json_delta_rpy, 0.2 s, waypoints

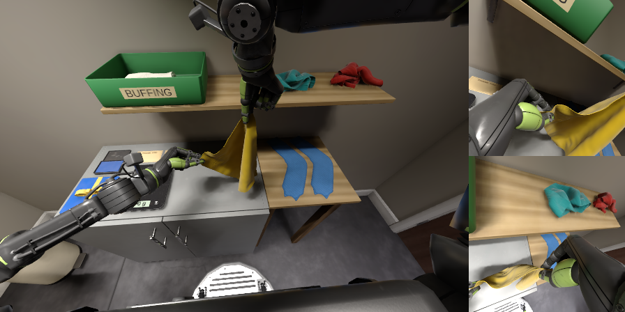R 429 -65 1157, -8 17 -98, 74 -65 -17, 0, tips 14 38 125, 17 51 125, 6 45 63, -10 43 56, -22 42 51. L 431 77 1003, 21 -90 -37, -98 -22 -1, 0, tips 14 -42 124, 16 -53 126, 6 -45 63, -10 -43 56, -22 -42 51. Base. Camera 100 -5 1381, 67 -5 -74, -8 -100 0

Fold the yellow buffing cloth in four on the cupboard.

{"right": {"position": {"x": -2.1, "y": -6.6, "z": -7.1}, "rotation": {"roll": 1.1, "pitch": -2.1, "yaw": 4.8}, "thumb": {"thumb_x": 2.6, "thumb_y": 15.6, "thumb_z": -5.0}, "index": {"index_x": 2.3, "index_y": -13.1, "index_z": -4.7}, "middle": {"middle_x": 0.0, "middle_y": -0.3, "middle_z": 0.6}, "ring": {"ring_x": -0.1, "ring_y": 0.3, "ring_z": -0.2}, "little": {"little_x": 0.6, "little_y": -0.8, "little_z": 0.3}}, "left": {"position": {"x": 2.4, "y": 8.0, "z": 9.7}, "rotation": {"roll": 4.9, "pitch": 1.4, "yaw": -4.9}, "thumb": {"thumb_x": 1.6, "thumb_y": -12.5, "thumb_z": -4.5}, "index": {"index_x": 2.3, "index_y": 14.8, "index_z": -5.8}, "middle": {"middle_x": 0.0, "middle_y": 0.3, "middle_z": 0.2}, "ring": {"ring_x": -0.1, "ring_y": -0.2, "ring_z": -0.1}, "little": {"little_x": 0.4, "little_y": 0.3, "little_z": 0.2}}, "base": {"forward": 0.0, "left": 0.1, "turn_left": 0.0}}
